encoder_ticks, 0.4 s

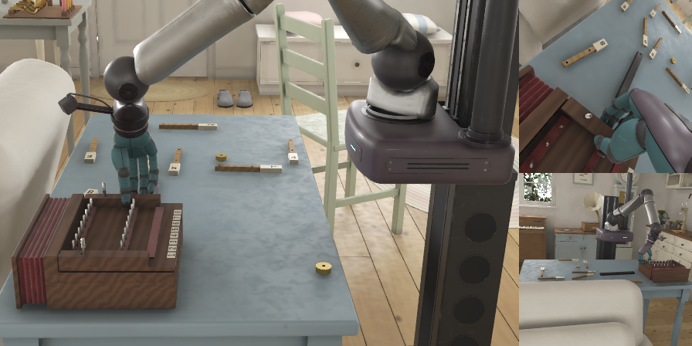R joints -40 54 -36 85 12 53 94, 569 108 872, -4 30 -95, 6 -95 -30, 17, tips 16 31 124, 20 64 124, 5 64 125, -13 61 121, -28 62 109. Torso joints 694. Base. Camera 397 1419 1431, -5 -93 -36, -100 4 2
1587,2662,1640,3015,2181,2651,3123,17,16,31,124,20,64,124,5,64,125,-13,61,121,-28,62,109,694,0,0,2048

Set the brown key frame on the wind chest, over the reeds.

1584,2666,1638,3018,2182,2641,3129,3,18,60,111,20,49,119,5,54,121,-12,58,120,-28,62,109,694,0,0,2048
